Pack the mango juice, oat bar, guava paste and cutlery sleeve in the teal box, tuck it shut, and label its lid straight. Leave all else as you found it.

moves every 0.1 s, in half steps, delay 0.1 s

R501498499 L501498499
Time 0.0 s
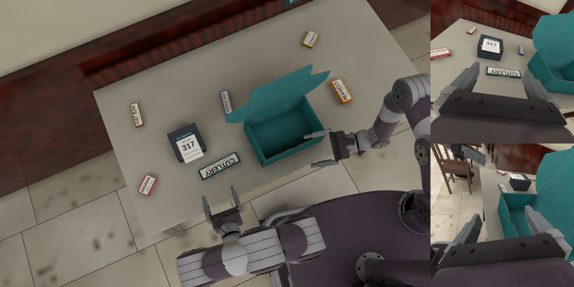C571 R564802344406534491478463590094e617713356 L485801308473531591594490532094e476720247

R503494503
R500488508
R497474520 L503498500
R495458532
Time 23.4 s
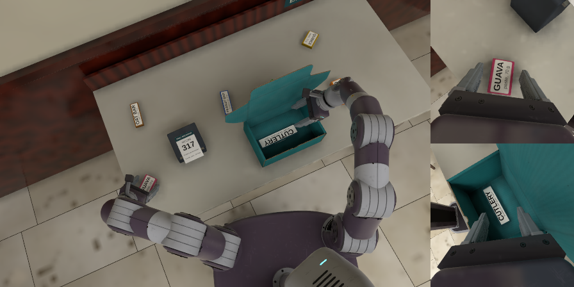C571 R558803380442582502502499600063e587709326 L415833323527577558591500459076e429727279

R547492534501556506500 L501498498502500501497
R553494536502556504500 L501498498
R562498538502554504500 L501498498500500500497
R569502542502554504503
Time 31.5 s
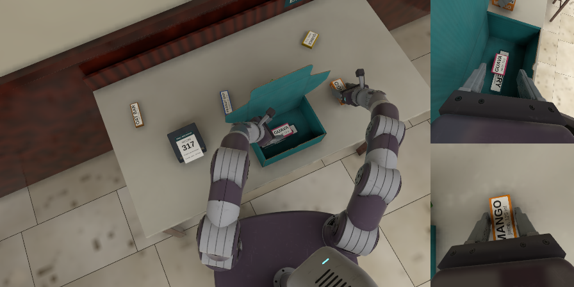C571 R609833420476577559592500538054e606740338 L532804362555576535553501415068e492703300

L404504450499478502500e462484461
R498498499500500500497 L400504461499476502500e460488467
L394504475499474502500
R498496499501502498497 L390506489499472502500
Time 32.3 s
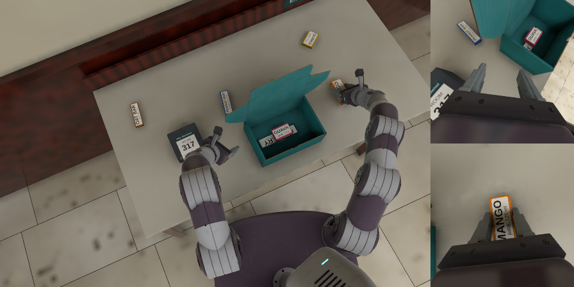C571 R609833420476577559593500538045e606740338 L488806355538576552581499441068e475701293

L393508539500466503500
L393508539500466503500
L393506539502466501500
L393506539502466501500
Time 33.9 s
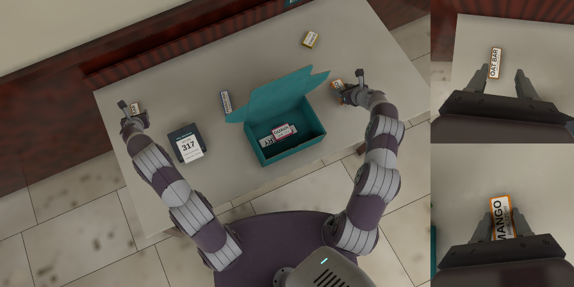C571 R609833420476577559593500538045e606740338 L402816388482577561596499530059e443724314

L485530503502494501500
L496514499
hold
hold
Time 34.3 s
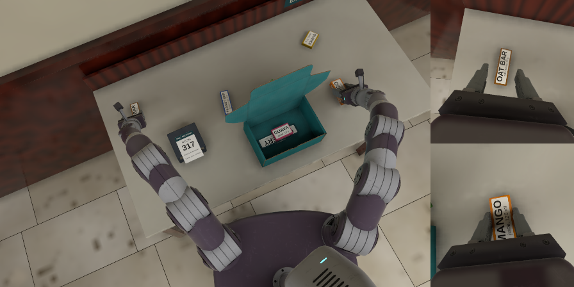C571 R609833420476577559593500538045e606740338 L398822389479576561594500533059e442729315

hold
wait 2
L503500497
hold
hold
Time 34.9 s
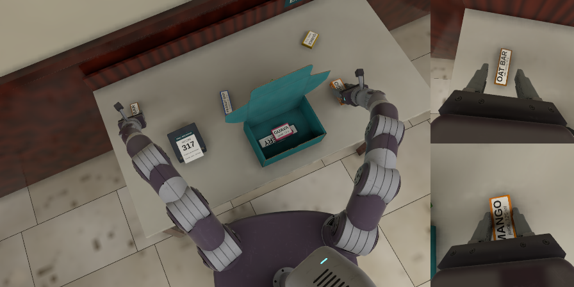C571 R609833420476577559593500538045e606740338 L399822389478576561594500533059e442729314

hold
R500484497 L501498498
R498466496500498500500
R493442486500490500500
R485424474500478500500
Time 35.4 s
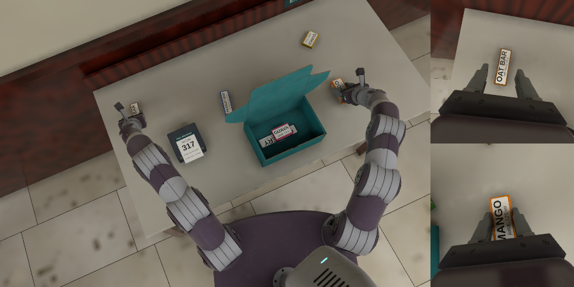C571 R608827419474577559591500541045e606734336 L399822389478576561594500533059e442729315

R472428456500462500500
R463442441500450500500
R458452434499444502500
R458456432499442502500
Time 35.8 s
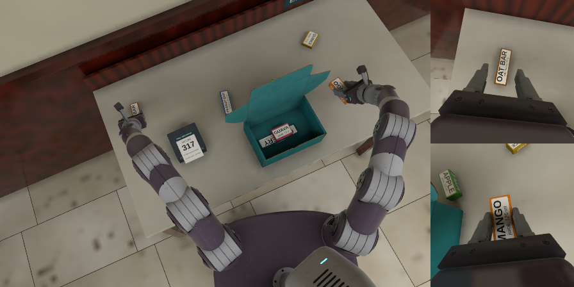C571 R602815410459577550577499564045e607723331 L399822389478576561594500533059e442729315

R461456431499442502500
R461456431499442502500
R455458432500440500500
R447460433500440500500
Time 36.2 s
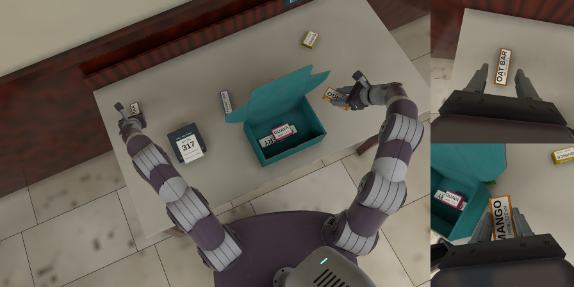C571 R593806396442576528543499590045e606716328 L399822389478576561594500533059e442729315

R435466434497442500500
R426472436497442500500
R412482443499446502500
R403492448499450502500
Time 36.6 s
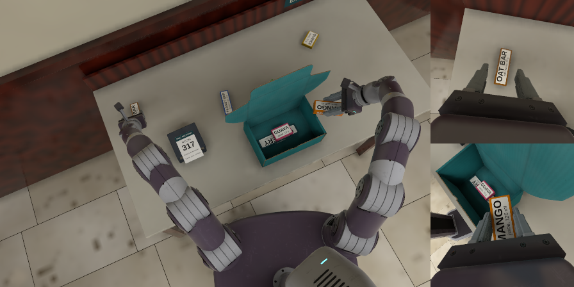C571 R578799382436577502502499600045e598712328 L399822389478576561594500534059e442729315

R396498456499456502500
R396506463500462500500
R400518467500464500500
R410534470499468502500
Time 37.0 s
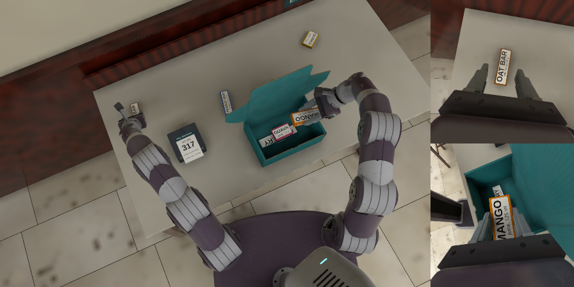C571 R556800374439577482472500596045e585712330 L399822389478576561594500534059e442729315

R438564480500478503500
R469588490500488503500
R488584495
R498570499
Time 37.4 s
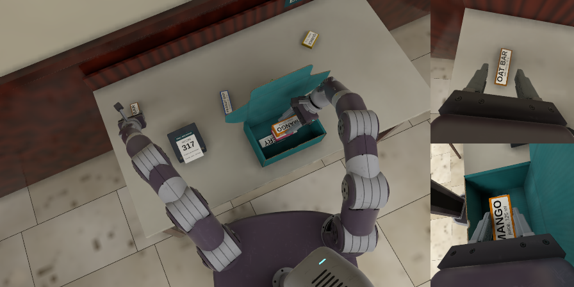C571 R544815370442576473458500591045e580723336 L398822389478576561594500534059e442729315

R501550498
R503532497501500498519
R501514498
R501504498
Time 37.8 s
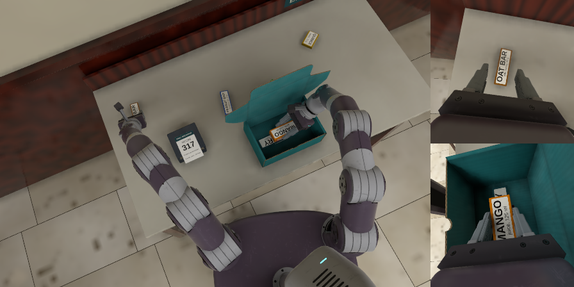C571 R544825370442577473458500591063e580729339 L398822389478576561594500534059e442729314

hold
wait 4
R503498497
hold
hold
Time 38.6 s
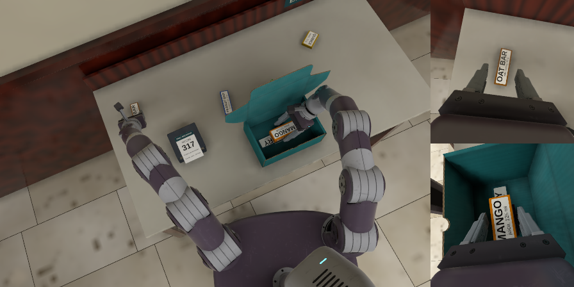C571 R544825370442577473458500591064e580729338 L398822389478576561594500533059e442729315

hold
R501488498 L503504503500500500497
R501472498 L502512510500502500500
R503450497 L500524518499504502500
R505430497500502500500 L498534527499504502497
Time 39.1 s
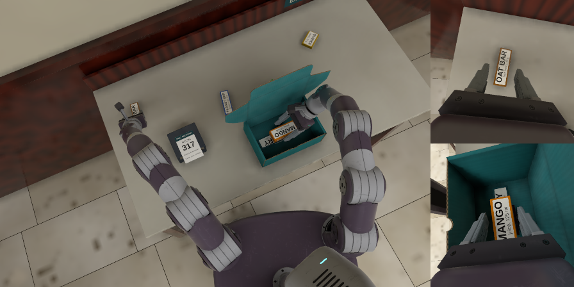C571 R545819370442577473458500591064e580725337 L398825391479577561595500532056e441732317

R521418499500506500500 L499538530500504500500
R542420503499512502500 L498534527500502500497
R566440505499518502500 L498522519
R586462509499524502503 L498514512502500501497
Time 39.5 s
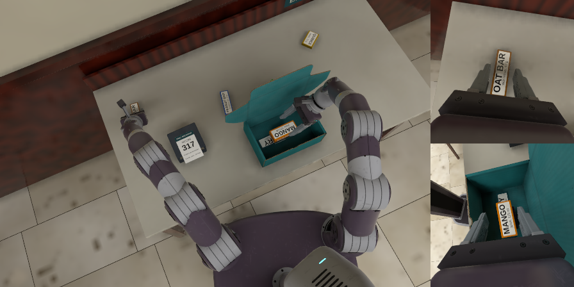C571 R550805371440577478464500593064e585713331 L398833397481577561595500530050e440741321

R598474511499528502500
R599480512500528500500 L502500501500500500497
R598482511500528500500 L501498498500500500500
R598482511500530500500 L501498498500500500497
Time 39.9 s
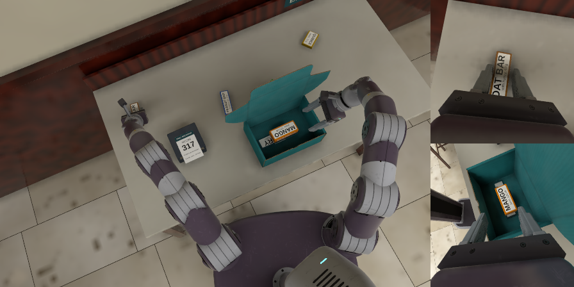C571 R571800374436576490484500599067e597710327 L398834398481577561595500530044e440743321

R599482512500530500500
R599484512498528499503 L501498498502500501497
R599484512498528499500 L501496498
R599482512501530498500 L501496498500500500497
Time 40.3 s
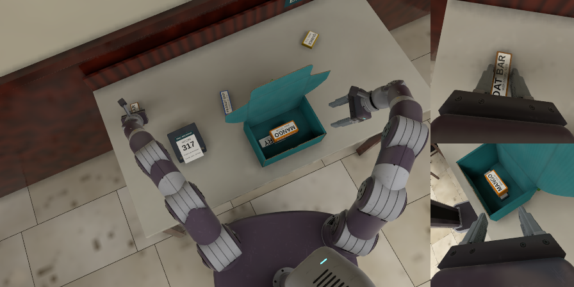C571 R592796376435576504506500600070e608710323 L397834398480577561595500530038e440743321

R592484511501528498500 L501498496
R579486508500524500500 L501498496500500500497
R557490506500516500500
R536494504500510500500
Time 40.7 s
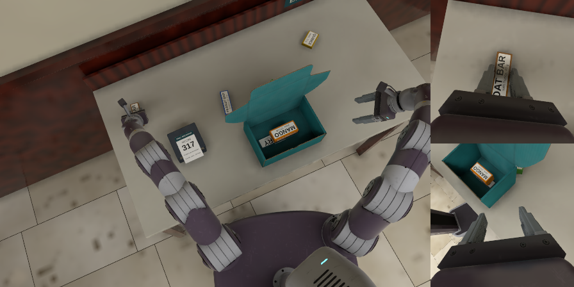C571 R612793379437576517526500597070e616711320 L398834398480577561595500530035e440743321

R516496503
hold
hold
hold
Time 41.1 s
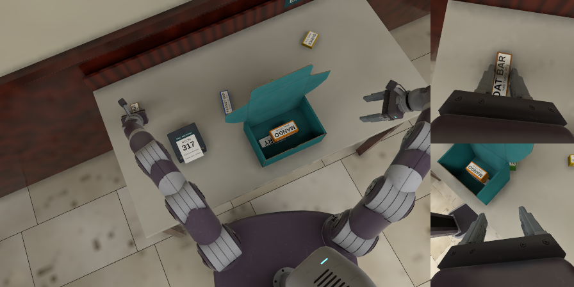C571 R614792379438576518527500596070e617711320 L397834398480577561595500530035e440743321

hold
hold
hold
R498498499
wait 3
L501486498
L503468497
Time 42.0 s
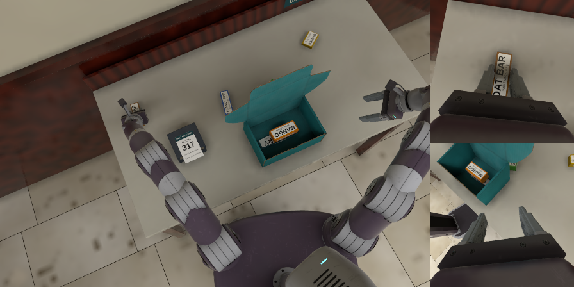C571 R613792379438576518527500596070e617711320 L397832398480577561595500530035e440742321

L512444489498502499500
L525426476496506499500
L546426457491510498500
L566436443488514498500
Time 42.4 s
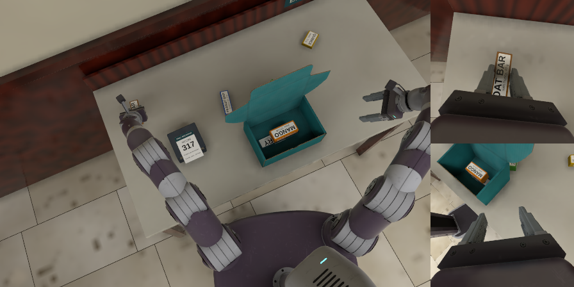C571 R613792379437576518527500596070e617711320 L404818392484579559597501525035e442726318

L573442436486516499500
L576446433484518497500
L577448431483518496500
L577450431484518497500
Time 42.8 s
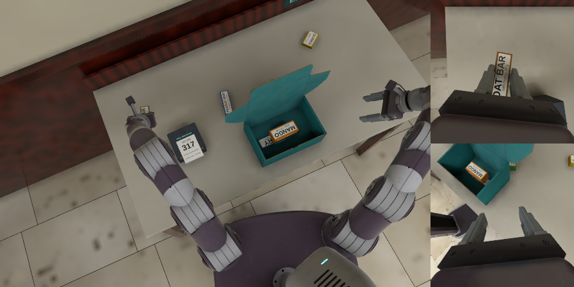C571 R614792379437576518527500596070e617711320 L418807380491585552599502515035e450707311

L577448431484518497500
L577448431484518497500
L577450431484518497500
L580454434484518497500
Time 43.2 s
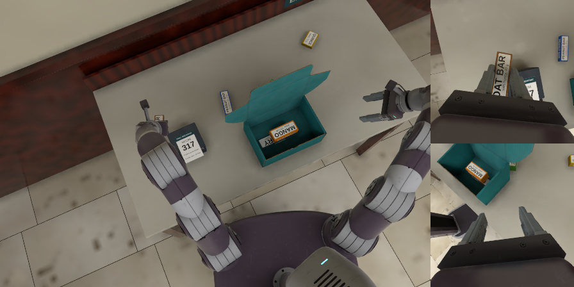C571 R614792379437576518527500596070e617711320 L434796366497590544600502502035e460692301

R500498497 L587460439484520497500
L594470445487520497500
L602482455490520497500
L606492463491522498500
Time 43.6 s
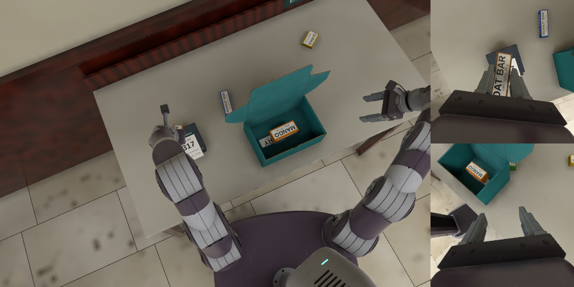C571 R614792379437576518527500596070e617711320 L457789354504593535599501485035e471683293

L608504473494522498500
L611512482497522497500
L613514492501524496500
L612514502504528495500
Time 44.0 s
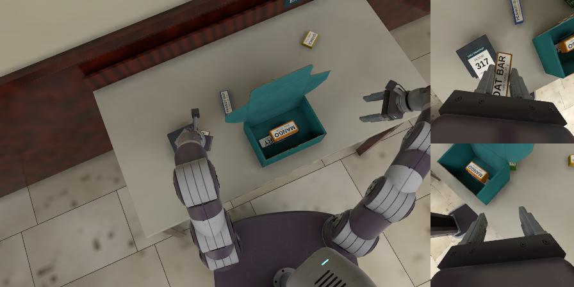C571 R614792379438576518527500596070e617711320 L477791351510594533596500472035e480681291

L612514509505530494500
L613514518508534491500
L612512528510536488500
L608512535513538487500
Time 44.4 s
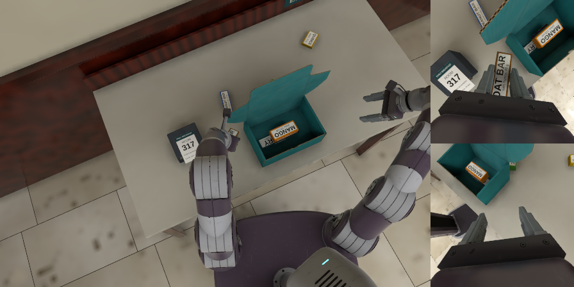C571 R614792379438576518527500596070e617711320 L501795355522591534586498450035e487685296

L606512538514538486500
L606510538514540486500
L606510538514540486500
L606510538514538486500
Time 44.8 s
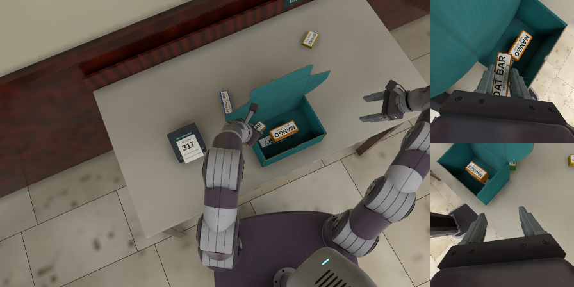C571 R614792379438576518527500596070e617711320 L527799365542585533566497425035e494693303

L606510538514538486500
L603514536514538486500
L585538529513532487500
L563560521510524490500
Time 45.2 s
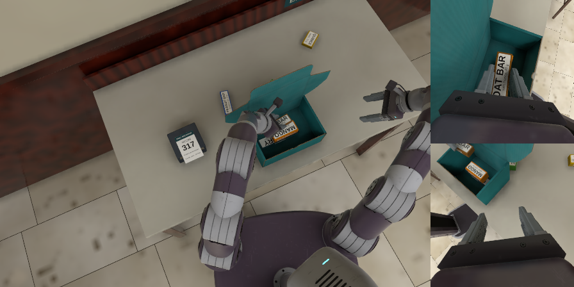C571 R614792379438576518527500596070e617711320 L547806372556578528545499411035e501705312

L532568511
L510564500503504497500
L500548497
L498532499501500498519
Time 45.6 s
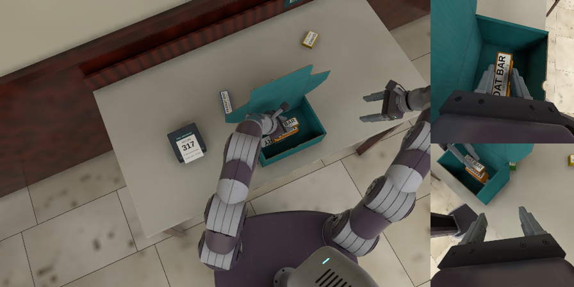C571 R614792379437576518527500596070e617711320 L550818373558577527542500409038e504716318

L498516499
hold
hold
hold
hold
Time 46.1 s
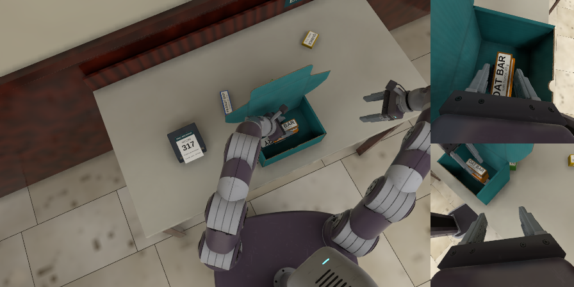C571 R614792379437576518527500596070e617711320 L550819373558577527542500409054e504718319

hold
hold
L497498497
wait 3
L498484499
L497466497
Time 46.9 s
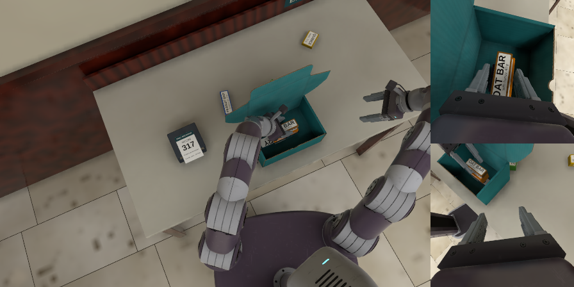C571 R614792379437576518527500596070e617711320 L549819373558577527542500409054e504717318

L488442495500498500500
L473428488500494500503
L445436478500486500500
L417456468500480500500
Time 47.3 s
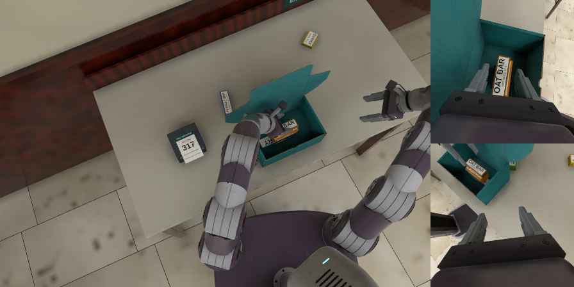C571 R614792379437576518527500596070e617711320 L545806372557576529545500411057e499706312

L401472463500476500500
Re502504501 L394482462498474499503e453466459
L394488462497474500500
L394488462499474502500
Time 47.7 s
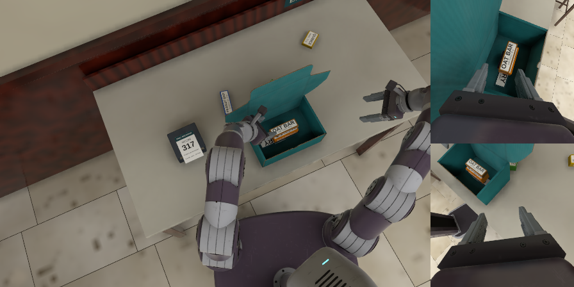C571 R614792379437576518527500596070e617711320 L524801364552576539560500420060e489698302

L394488459499474502500
L394488459499474502504
L393488461499474502500
L393488461499474502500
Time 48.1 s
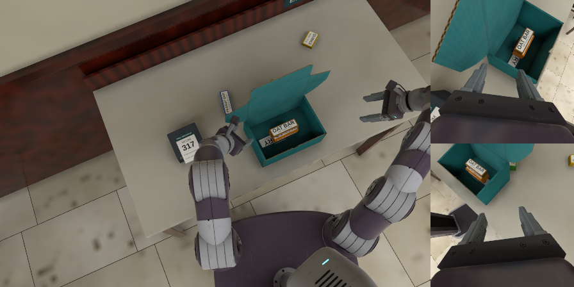C571 R614792379437576518527500596070e617711320 L502798356543576548574500433064e481694291

L391488459499474502500
L392488458499474502504
L394488459499474502500
L394488459499474502500
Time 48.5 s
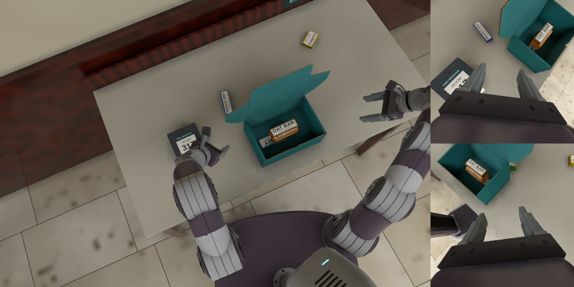C571 R614792379437576518527500596070e617711320 L479795348533576555586500448068e474691283

L398488463499474502500
L409490466499476502500
Re500502500 L434492474500484500500e476490491
L458494481500490500503
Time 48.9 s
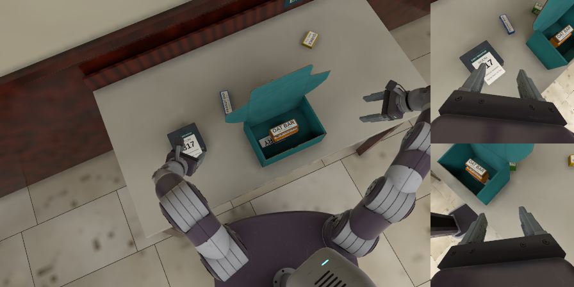C571 R614792379437576518527500596070e617711320 L459792340523576561594500465068e469689279

L478498489499494502500
hold
hold
hold
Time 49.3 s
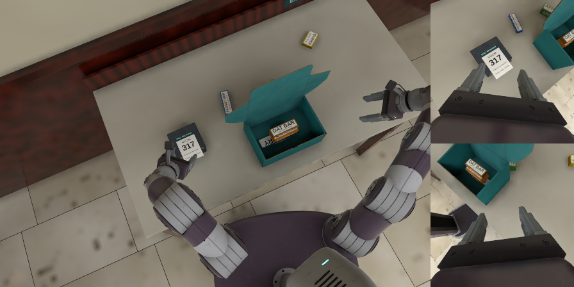C571 R614792379437576518527500596070e617711320 L456792339521577561594500467071e468688279

hold
hold
B500497502
B499488509
L501498498 B497476518
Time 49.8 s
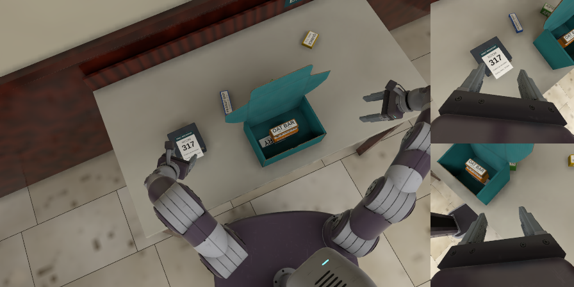C571 R613792380438576517526500596070e618711321 L456792339521577561595500468071e470688278

R507500498500500500500 B496463527
B496452535
B496444542
B495439546
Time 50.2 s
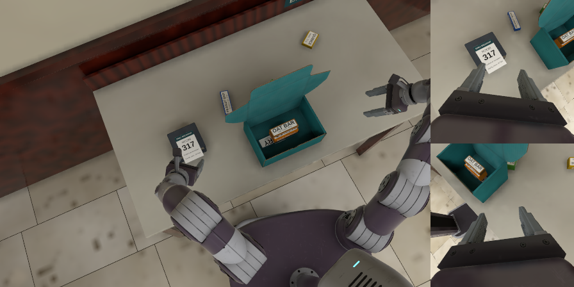C571 R619792386436576512518500598070e630711330 L466792332515577562597500476071e487688272

B495437547
B495438546
B496441544
B496447540
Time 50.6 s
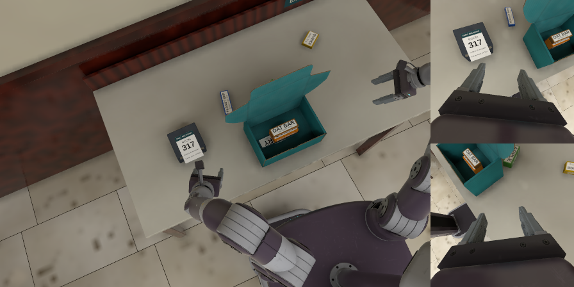C571 R627792400435576502503500600070e644711343 L484792322505577564600500492071e511688266

B497456534
B497466525
B498478516
hold
